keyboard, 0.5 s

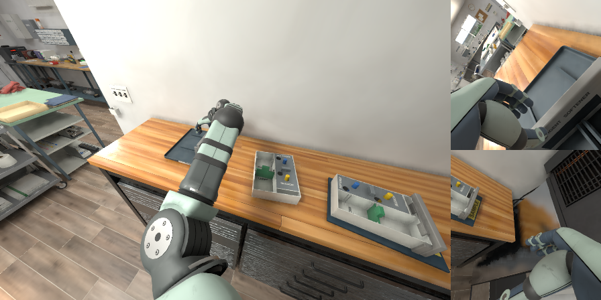R 483 128 -139, 0 100 0, 87 0 50, 81, tips 13 -10 103, 18 89 104, 3 90 105, -11 90 102. L -113 454 689, -10 99 2, 94 10 -32, 33, tips 13 -17 104, 18 -62 105, 3 -63 105, -10 -63 102. Base. Head 60 40. Camera 1584, 0 64 76, 100 0 0

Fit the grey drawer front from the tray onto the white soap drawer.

R> d1 L> a1 f2 x1
